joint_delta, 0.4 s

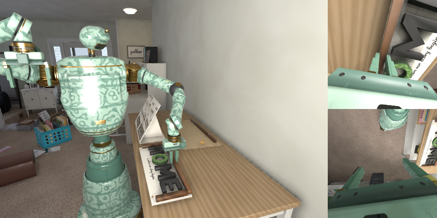R joints 127 58 -84 123 -110 137 -161, 330 -245 459, 0 -1 -100, 0 100 -1, 110. L joints 69 49 -92 83 -128 80 5, 481 324 37, -1 1 -100, -17 -99 -1, 17. Torso joints 368. Base. Camera 1157 -35 548, -87 39 -29, 41 91 -1

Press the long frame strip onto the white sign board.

R500499499499500500499500 L488494502489500485505483 B500500500
